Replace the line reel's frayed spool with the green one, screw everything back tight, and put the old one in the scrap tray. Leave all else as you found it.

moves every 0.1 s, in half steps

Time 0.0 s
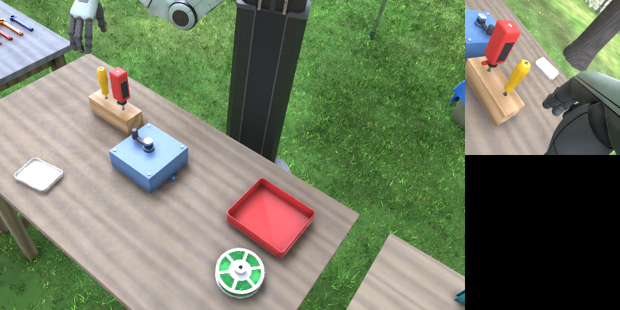C548 R395704567500600500477500403115t519487648i527625649m505626650r484626645e474677574

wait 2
Ri501500500m501500500r500488501
Ri502500500m502500500r500451492
Ri503500500m502500500r502429465
Rm502500500r503438437
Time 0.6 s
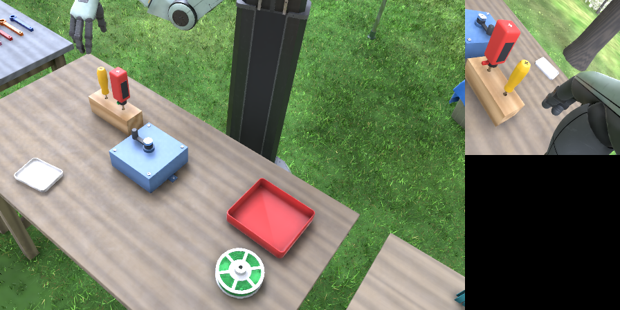C548 R395704567500600500477500403115t519487648i529625649m507626650r483578637e474677574

Rr503470443
hold
Rr500500491
Rr500500498
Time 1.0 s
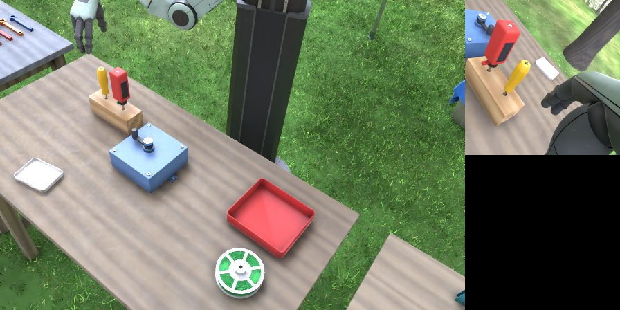C548 R395704567500600500477500403115t519487647i530625649m508626650r486548580e474677574

R500494500
R500480500e500482500
R500464500e500464500
R500452500e500456500
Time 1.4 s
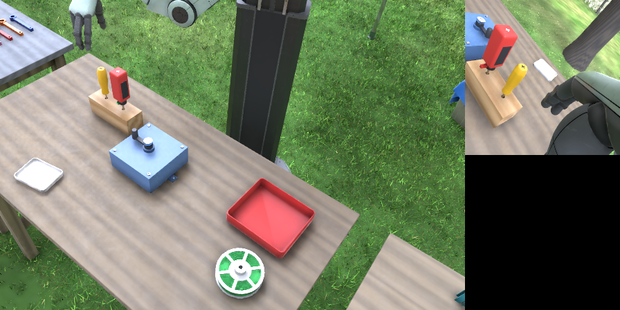C548 R395699567500600500477500403115t519487647i530625649m508626650r486548580e473673574

R502450500e498458500
R502458500e500460500
R500466500e502462500
R500478500e504468498
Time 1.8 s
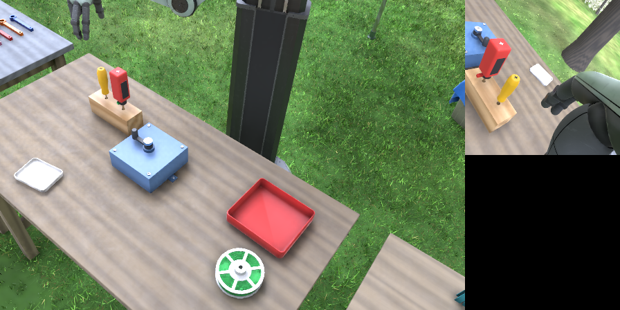C548 R395690567500600500477500403115t519487647i530625649m508626650r486548580e473664574

hold
hold
hold
hold
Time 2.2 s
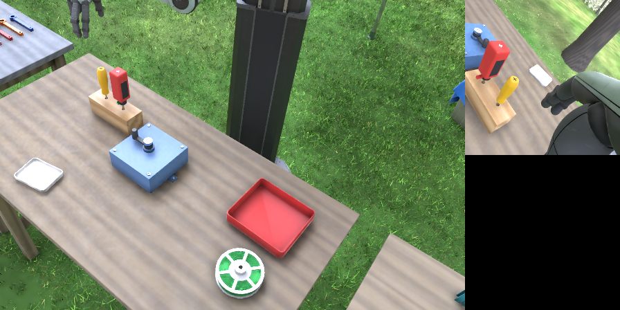C548 R395689567500600500477500403115t519487647i530625649m508626650r486548580e474662574

hold
R523498461500504500500t500503501i500494501m500497500
R545496423500508500500t500506501i500491501m500493500
R557498406500512500500t500509501i500489500m500490500
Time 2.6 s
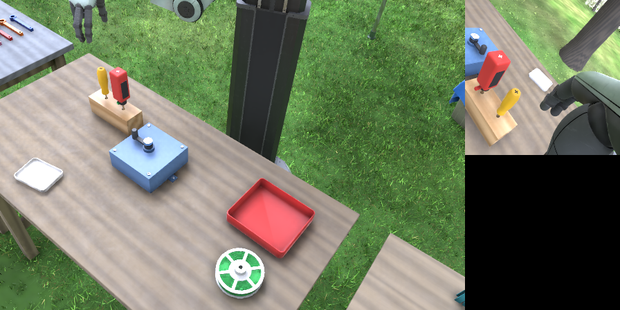C548 R401688556500600500473500404109t520491649i530617650m508621650r486548580e478667570

R557502406500512500500t500511501i500490500m500489500
R554504408500512500500t500511500i500490500m500489500
R552504409498512498500t500511500i500489500m500489500
R552504409498512498500t500510500i500489500m500489500
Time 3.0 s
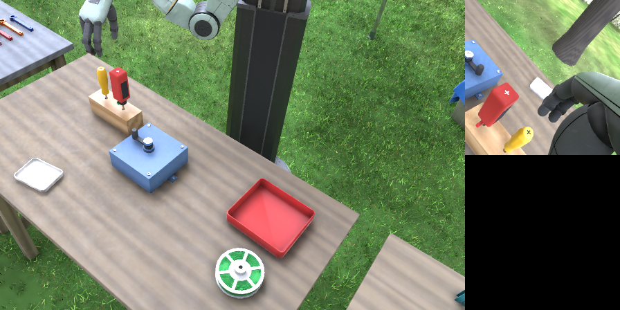C548 R414689536500600500464500407082t520505649i530604650m508607650r486548580e491676560

R552506409498510500500t500510500i501489500m500489500
R554504408498510500500t500510500i501489500m500489500
R554504410500512498500t500509500i500489500m500489500
R552504409500512500500t500509500i500489500m500489500
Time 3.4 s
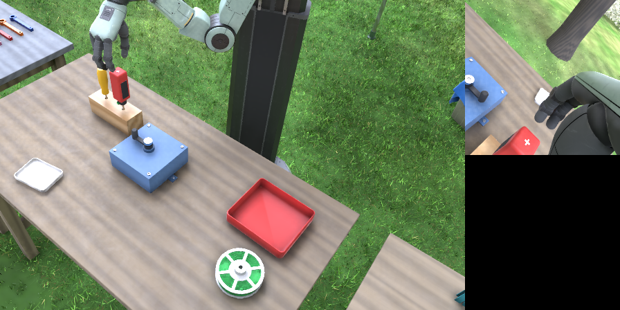C548 R426690516500600501455501410057t520516649i531590650m508593650r486548580e503682552

R552504409498510500500t500509500i500493500m500489500
R554504410498510500500t500510500i500495500m500494500
R554504410498512500500t500510500i500496500m500495500
R552504409498512500500t500503499m500497499
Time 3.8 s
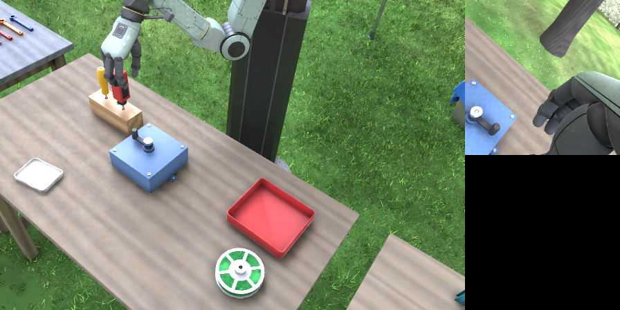C548 R438691496500600501448500415038t520528649i531583650m508585650r486548580e513685546

R552506409498512500500t501517496i499488498m500489497r500501497
R552514409498512500500t500501500i500499500m500498500r500501500
R550528417498512500500t500507499i499497499m500498500r500500499
R536554438498508500500t499495502i500505501m500504502r500500502
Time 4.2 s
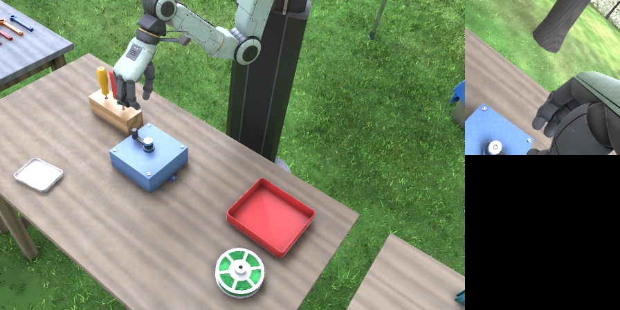C548 R449696477500600500440500420026t520534648i530579649m508580649r486549579e521686543

R525582460
R511594483r500500501
R502592496
R500558502t500499500
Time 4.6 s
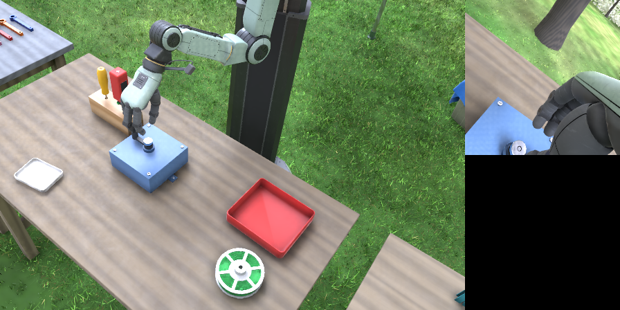C548 R452715473501600500440501420032t519531649i530581650m508582650r486549580e530688547

R500520504
hold
hold
R500524496
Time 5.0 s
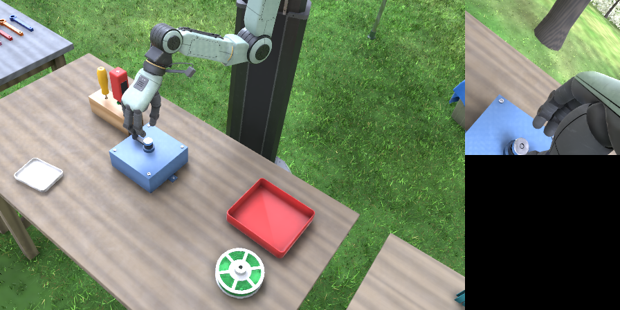C548 R451716473500600499440500420032t519531649i530581650m508582650r486549580e531688548

R501546492
R500550494
R500542496
R502534498
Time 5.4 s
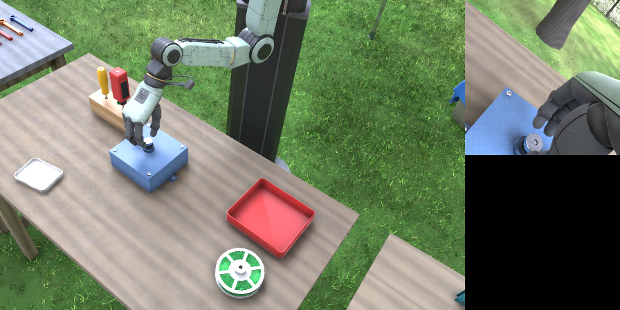C548 R452726472500600500440500420032t519531649i530581650m508582650r486549580e533688549

R502524500
R500512500
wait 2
Rt500503500i500498500m500498500
Rt500506500i500495500m500495500
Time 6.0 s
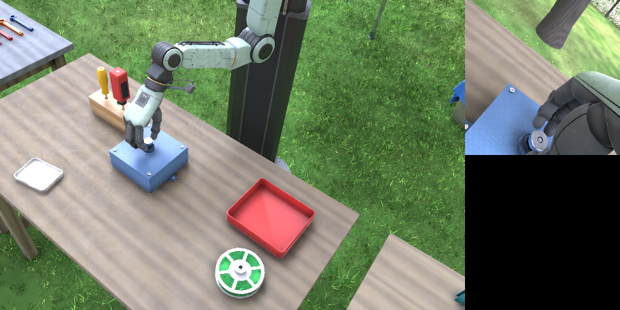C548 R452728472500600500440500420031t519531649i530581650m508582650r486549580e533688549

Ri500494500m500495500
Rt500502500i500494500m500495500
Rt501505499i500498499m500498499
Rt502520494i499492497m500492496r500500497
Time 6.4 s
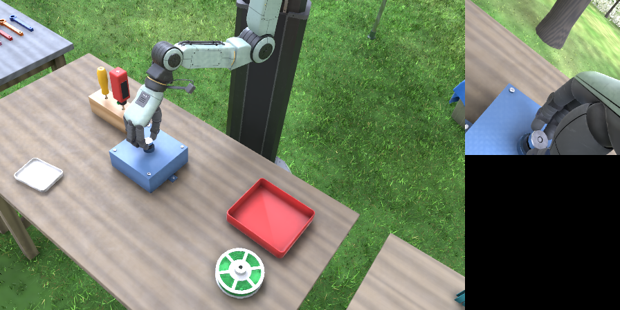C548 R452728472500600499440500420023t519534649i531576650m508576650r486549580e533688549

Rt504534487i498485494m500487493r500500496
Rt504537485i498483494m499485494
Rt505538484i497481493m499485494r500500497
Rr500500497
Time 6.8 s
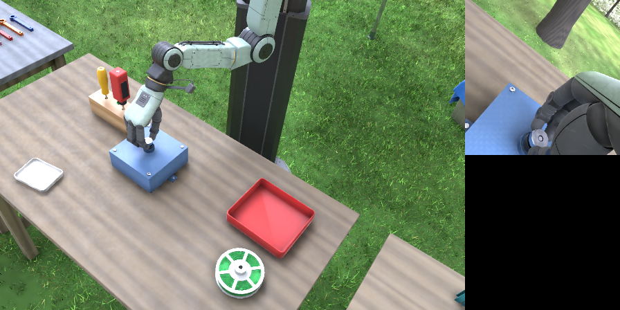C548 R452729472500600500440500420017t518538648i531575649m507573648r486549576e533688549

Rt506535485m500487494r500500497
Rt505532487i497483494m500489495r500501497
Rt505530489i498485495m500490496r500501497
R498498498500496500500t504526491i498486496m500492497r500501497
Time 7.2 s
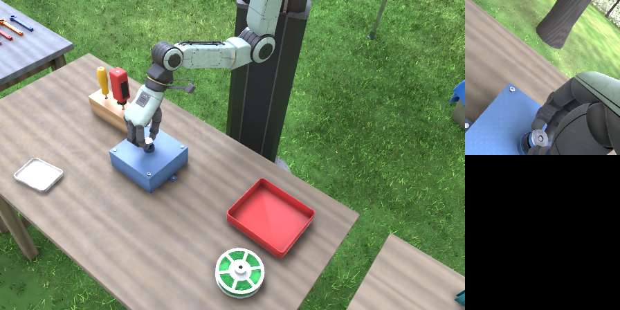C548 R452729472500600500440500420018t518537648i531575649m507573648r486550572e533688549

R498498498500476500500t504524492i498487496r500501497
R498498498500452500500t504523492i498488496m500493497r500501497
R498498496500442500500t503521493m500494497
R500498498500440500500t502520494i498489497r500501498
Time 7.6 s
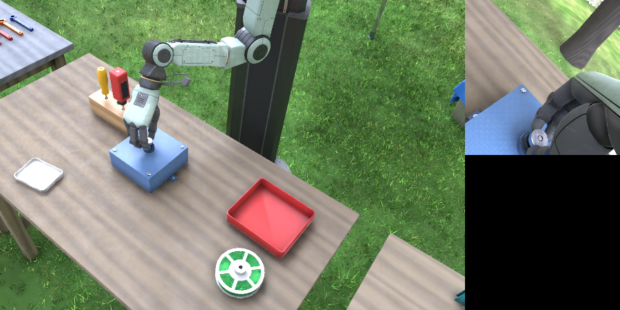C548 R452729472500600500466500406018t520537648i531575650m507573648r486551568e528688547

R500498498500440500500t502522493i498489496
R500498498500440498500t502524492i498487496m500493497
R500498498500440498500
R500498498500440500500t502526491i498486496m500492497
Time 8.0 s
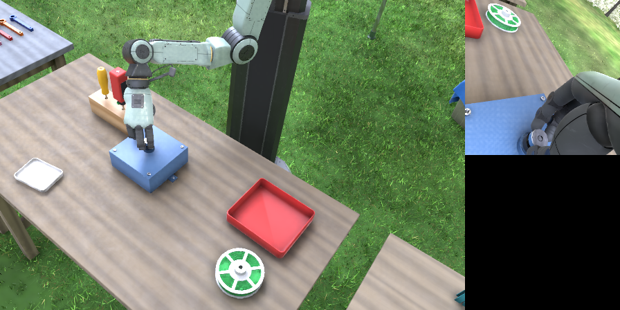C548 R451729472500600500511500401018t520537648i531575650m507573648r486552567e517686542

R500498498500440500500
R502498498500444498500t501519494i498489497m500494498
R502498498500466498500t500507498i499496499m500498499
Rt500499500i500501500m500500499
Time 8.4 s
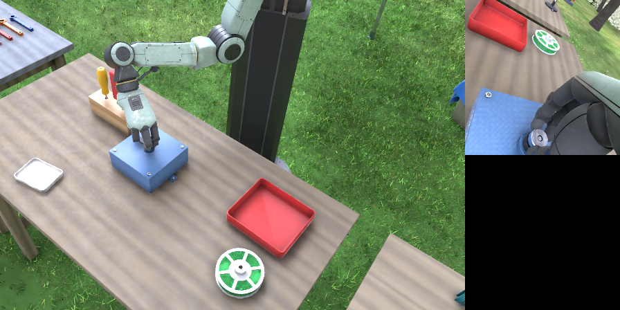C548 R451729472500600500547500412019t520537648i531576650m507573649r486552567e507682537

R504498496m500501500
Rt500500499i500501500m500501500
R504500494t500501500i500502500m500502500
R505500490t501500500i500504500m500504500
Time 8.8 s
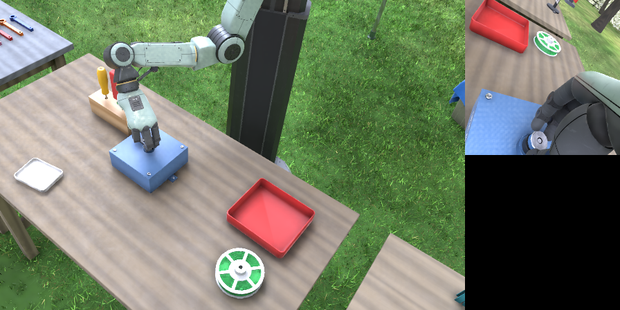C548 R452728471500600500547500412025t520532649i531577650m507574648r486552567e507682536

R505500488t501496500i500507500m500508501r500499503
R505500486t500494499i500509500m500511501r500499506
R498500472500504500500t500491499i500511500m501512501r500499506
R491500455500508500500t499493499i500507500m501509501r500499507
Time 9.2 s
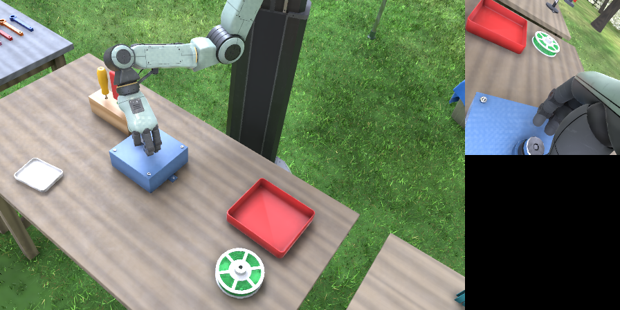C548 R452728468500600500546500411047t520520649i531587650m508585649r486550572e507682535

R497500450500510500500r500499506
R511500453500512502500t499504499m500502500r500498505
R526500468500512502500t501508499r500499503
R537500487500512500500t504508500
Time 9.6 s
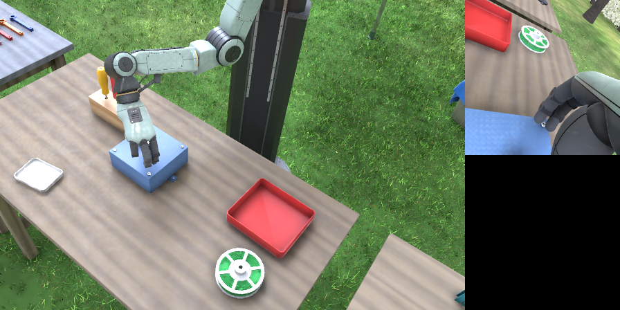C548 R454728458500600501539501408055t515516648i531590650m508590650r486548579e508681532

R536500508498512500500t506507500r500500501
R526502528498512500500t506504501
R505502540500512500500t504501501
R487502543500512500500t502498501
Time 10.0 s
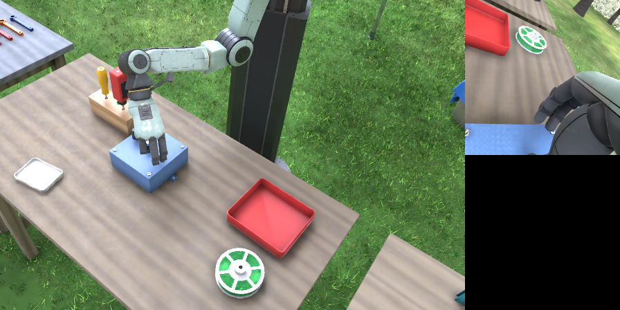C548 R459728462500600500531500405042t522529647i531590650m508590650r486548580e515684537

R470502534500512500500t500493501
R459502519500512500500t496489501
R454502497500510500500t492488501
R457500477500510500500t488491501
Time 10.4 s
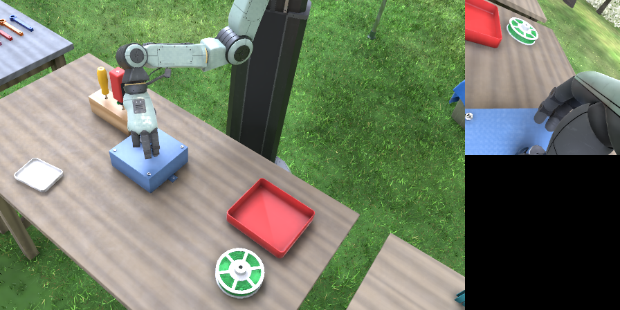C548 R453728467500600500522500403055t529517649i531590650m508590650r486548580e513684538

R473500458500510500500t487500500
R495500452500510500500t490507500
R517500461500510502500t495510499
R532498478500510502500t499509500
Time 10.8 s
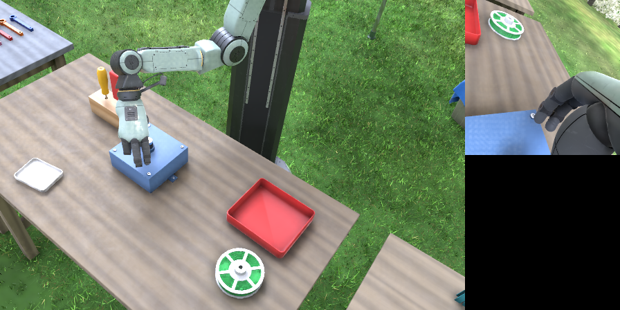C548 R450728458501600500515500401054t514518649i531590650m508590650r486548580e511683535

R534498500500512502500t502506500
R527500520500512500500t504503500
R514502535500512500500t505500500
R499502544500512500500t506495501
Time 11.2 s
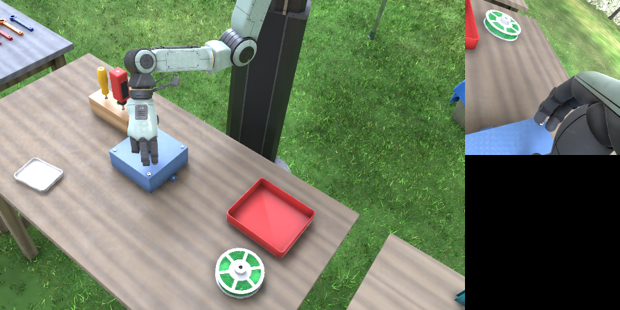C548 R456728461500600500506500400039t516533647i531590650m508590650r486548580e518685539

R481504543500510500500t504489502
R466504534500510498500t500481503
R455504513500512500500t493478503
R448504492500512502500t487477502
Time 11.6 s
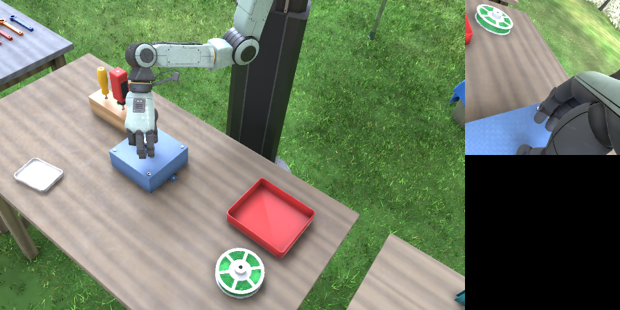C548 R453728466501600500498500400047t534524649i531590650m508590650r486548580e519686541

R456502471500510502500t486485500
R477500454500510500500t485501499
R507500456500510500500t492506499
R526498468500510502500t496510500
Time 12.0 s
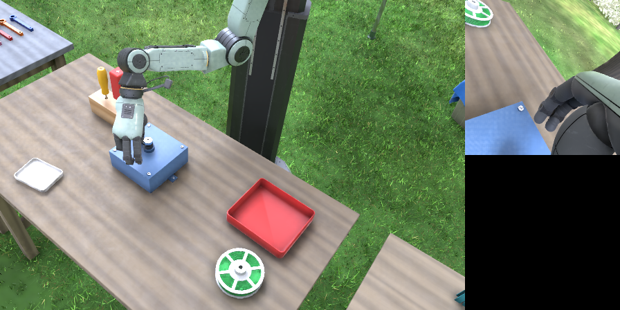C548 R447728459501600500489500401062t512509648i531590650m508590650r486548580e515684537

R535498490500510502500t502510500
R535500510500510500500t508509501
R526502530500512500500t513504501
R513502545500512500500t513497502
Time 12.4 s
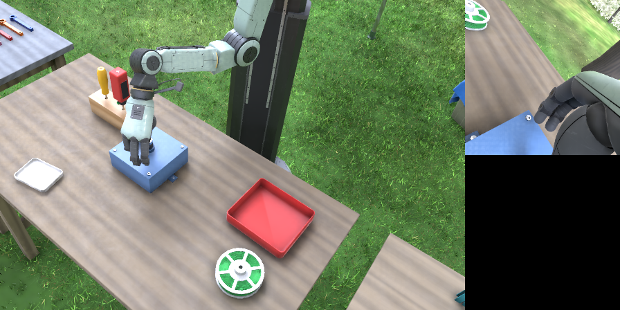C548 R453727459500600500483500402040t513531647i531590650m508590650r486548580e521686540

R497504548500508498500t510490502
R481506543t505482503
R480508531t498476503
R483506517t491475503
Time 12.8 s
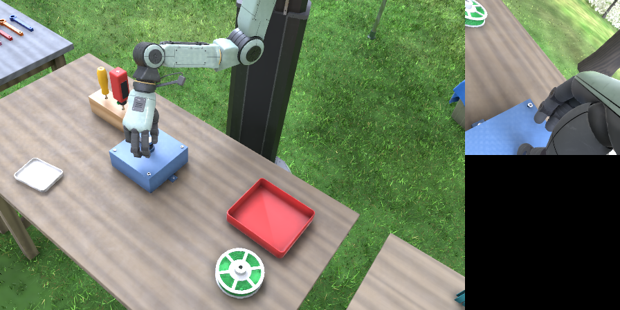C548 R452727466501600500479500402045t532526648i531590650m508590650r486548580e523687543

Rt490483501
Rt491495500
R502500498t495506500
Rt497510500
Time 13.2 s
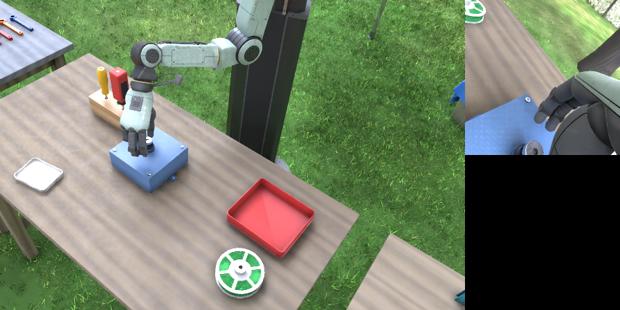C548 R450728467501600500479500402059t519513649i531590650m508590650r486548580e523687543

R502500498
Rt501506499
R500500498t501506499
Rt501507499
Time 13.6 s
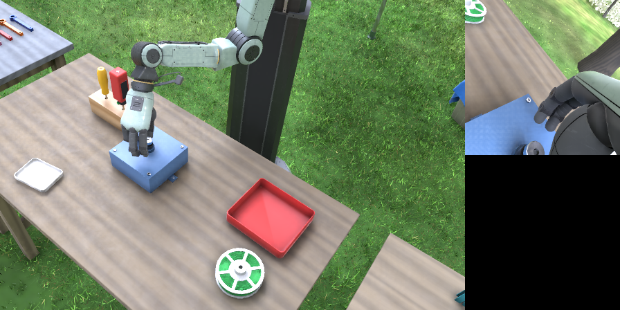C548 R451728467500600500479500402054t519517649i531590650m508590650r486548580e523687543

Rt501508499
hold
R490498493t502509499
R475498486t502510500
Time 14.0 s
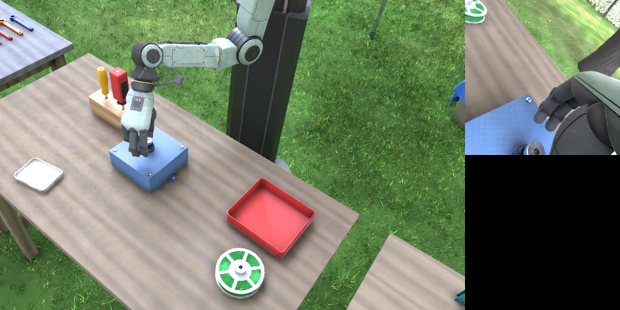C548 R450728467501600500479500402054t519517649i531590650m508590650r486548580e522687543

R468496474t501511499
R475496458t500514499
R495498452t503516499
R519500457t506512499
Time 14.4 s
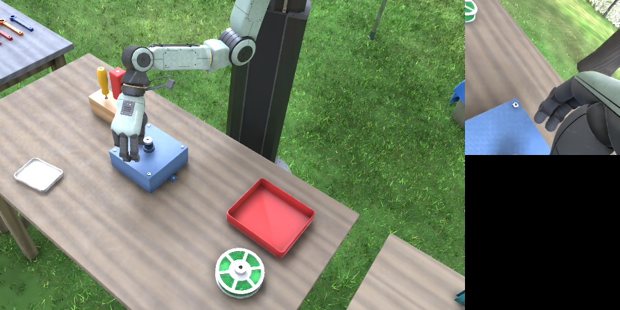C548 R446728460501600500479500402045t518526648i531590650m508590650r486548580e517685538

R534498476t503504500
R538498499t500495501
R531498520t499492501
R520500535500504500500t499492501
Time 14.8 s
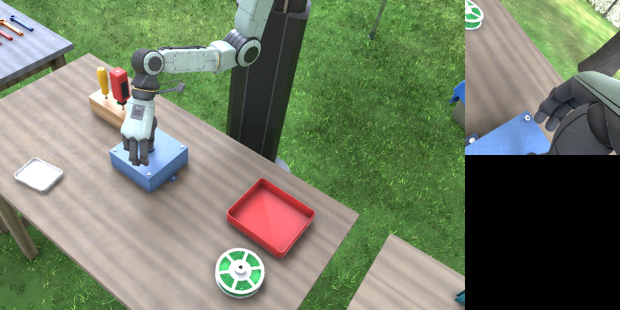C548 R453727459500600500479500402045t521527649i531590650m508590650r486548580e522686540

R501500540500506500500t499495500
R483502541500504500500t497491501
R466502528500504500500t493490500
R453500509500504500500t489491500
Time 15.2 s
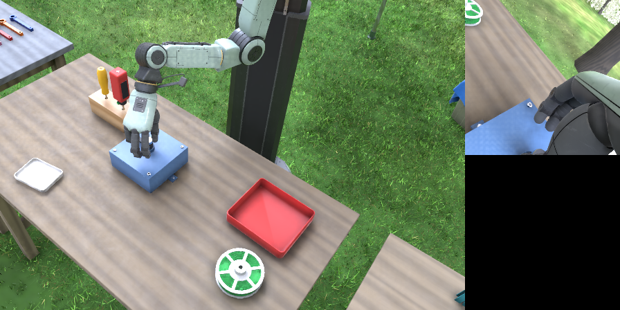C548 R452727466500600500475500403052t527519649i531590650m508590650r486548580e524687543

R453498485500504500500t488498499
R467500462500504500500t490505499
R489500453502504502500t496509500
R513498459502504502500t500509500
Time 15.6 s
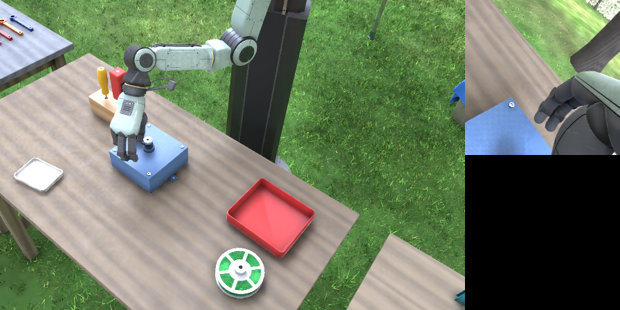C548 R445727461500600500472501404055t513517648i531590650m508590650r486548580e518685539

R528498476500504500500t503507500
R534498496498506500500t505504500
R531500518t505501500
R524502534500504500500t505498501
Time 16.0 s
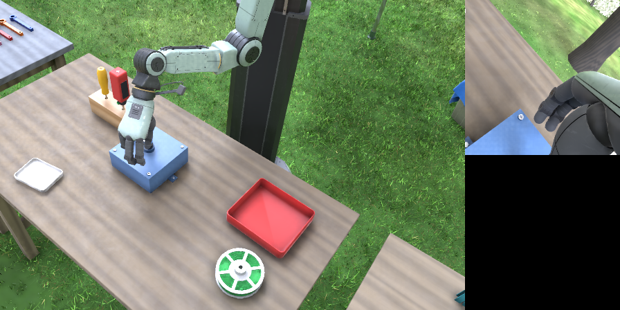C548 R451727459500600500469500405043t517528648i531590650m508590650r486548580e523686541

R509502543500506500500t503494501
R489502545500506500500t501488502
R470502534500504500500t496486502
R455502513500504500500t491487501
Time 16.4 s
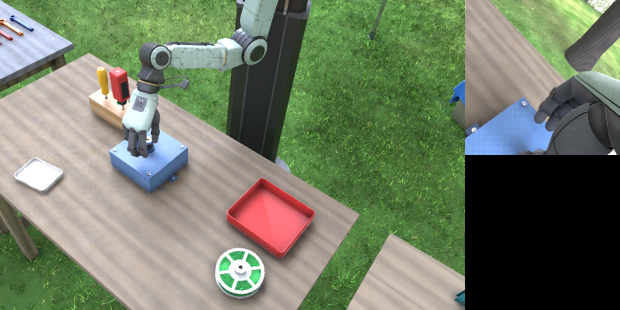C548 R451727466500600500465500406050t529521649i531590650m508590650r486548580e526687544

R451500489502504500500t488494500
R460500467502504502500t488503499
R483498455500504502500t493509499
R507498456498504500500t499511499
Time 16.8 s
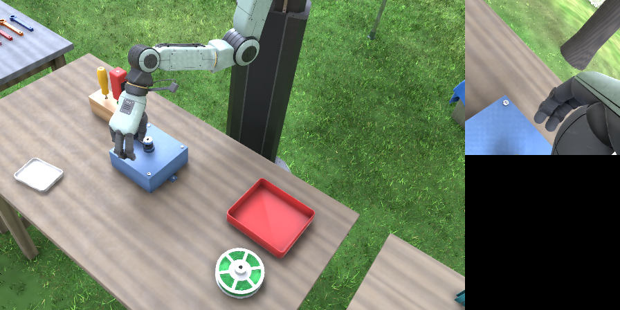C548 R444727462500600501461501408058t512513648i531590650m508590650r486548580e520686540

R524498472500504500500t503509500
R535500492500506500500t506506500
R535500512t506503501
R528502532500506500500t506499501
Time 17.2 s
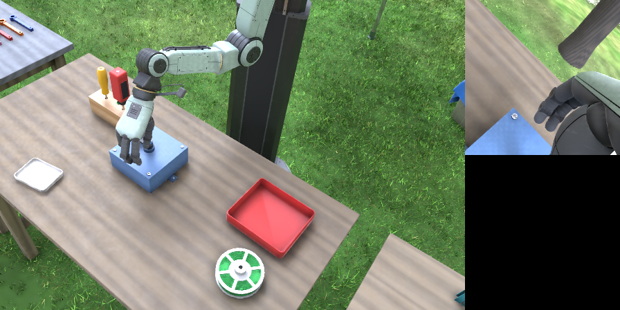C548 R450727459500600500459500409043t516528647i531590650m508590650r486548580e524687541

R513502541500506500500t505495501
R493502544500506500500t500491501
R472502534500504500500t496490501
R457502515500504500500t494494500
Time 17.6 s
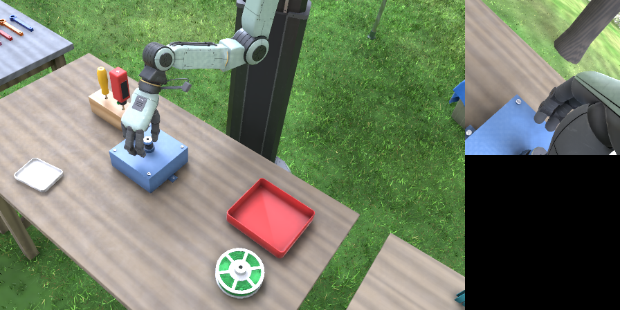C548 R450727467500600500455500411053t525518649i531590650m508590650r486548580e527688545

R453500491500504500500t493500500
R462500467500504502500t496505500
R481500457500504502500t499508500
R505500458500504500500t503508500
